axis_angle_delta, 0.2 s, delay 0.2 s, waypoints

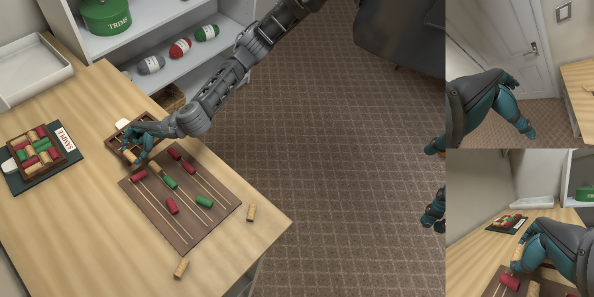R 514 -568 79, 67 -22 -71, -19 -97 13, 28, tips 15 16 125, 15 72 125, 6 45 63, -10 42 56. L 493 54 454, 5 -11 -99, -98 -19 -3, 96, tips 15 12 123, 21 -106 124, 4 -106 125, -13 -107 122. Base. Camera 808 -76 817, -49 -30 -82, -52 85 -1

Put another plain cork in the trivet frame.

right position: -2.9 -8.8 -1.0; rotation: 1.00 0.02 -0.05 5.5; gripper: 1.2; thumb: 0.0 1.0 -0.1; index: 0.1 -1.1 -0.2; middle: 0.0 0.0 0.0; ring: 0.0 0.1 -0.1
left position: 0.0 0.0 0.1; rotation: 0.99 -0.09 0.12 0.1
base: 0.0 0.0 0.0
